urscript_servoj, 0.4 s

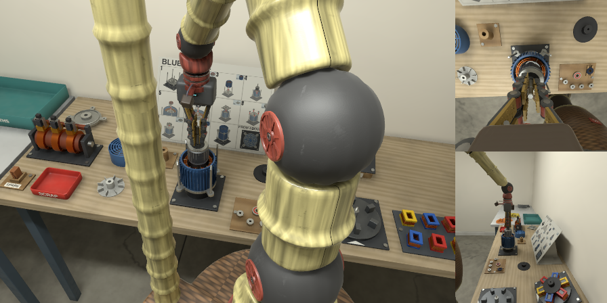R joints -50 6 31 98 0 44 28, 365 400 1024, 0 0 -100, 37 -93 0, 9. Torso joints 264. Base. Camera -227 -27 1614, 65 37 -66, 52 -85 4
servoj([-0.8748, 0.1104, 0.5461, 1.7053, -0.0017, 0.7723, 0.4922])
rq_move(238)
set_torso([0.264])
set_base([0.000, 0.000, 0.0000])

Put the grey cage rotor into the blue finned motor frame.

servoj([-0.8745, 0.1182, 0.5538, 1.7057, -0.0014, 0.7569, 0.4916])
rq_move(255)
